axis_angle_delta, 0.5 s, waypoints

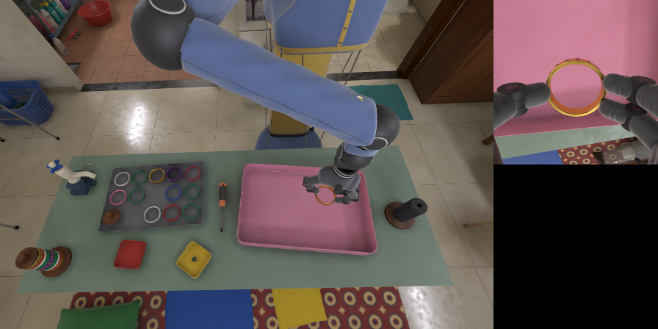R 723 -50 185, 0 1 -100, 27 96 1, 53, tips 0 -38 163, 15 37 165, -15 37 165. Base. Camera 997 -295 914, -48 -3 -88, 1 100 -4

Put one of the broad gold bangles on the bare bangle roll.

position: 2.4 19.7 0.5; rotation: 0.00 -0.05 1.00 8.8; gripper: 3.8; thumb: 0.0 0.6 -0.2; index: 0.0 -0.5 -0.2; middle: 0.0 -0.6 -0.2
base: 0.0 0.0 0.0
